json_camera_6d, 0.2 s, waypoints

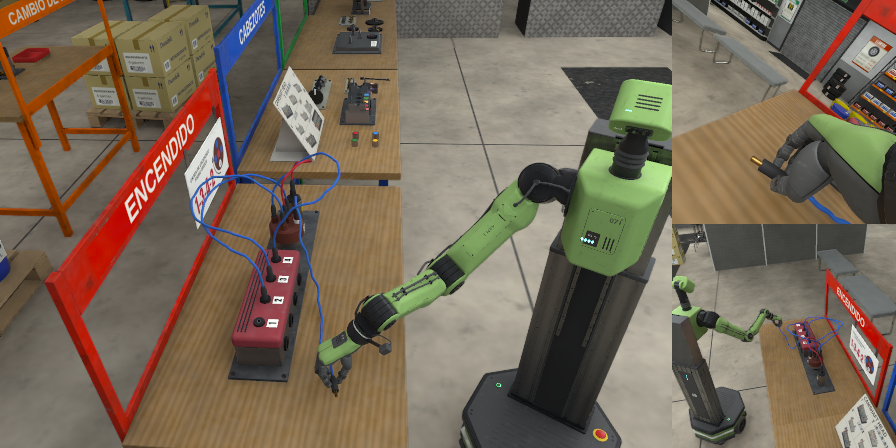R -8 384 1299, -5 84 53, -98 5 -17, 9, tips 17 32 124, 25 57 125, 4 56 127, -13 53 123. Base. Camera 1149, -3 -81 -59
{"arm": {"position": [-0.008, 0.384, 1.299], "rotation": [0.168, 0.534, -0.829, -0.985, 0.052, -0.166], "gripper": 0.009, "thumb": [0.017, 0.032, 0.124], "index": [0.025, 0.057, 0.125], "middle": [0.004, 0.056, 0.127], "ring": [-0.013, 0.053, 0.123]}, "base": [0.000, 0.000, 0.000]}

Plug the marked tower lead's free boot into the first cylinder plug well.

{"arm": {"position": [-0.029, 0.357, 1.299], "rotation": [0.262, 0.600, -0.756, -0.955, 0.051, -0.291], "gripper": 0.000, "thumb": [0.019, 0.066, 0.110], "index": [0.020, 0.040, 0.118], "middle": [0.005, 0.042, 0.120], "ring": [-0.013, 0.050, 0.121]}, "base": [0.000, 0.000, 0.000]}
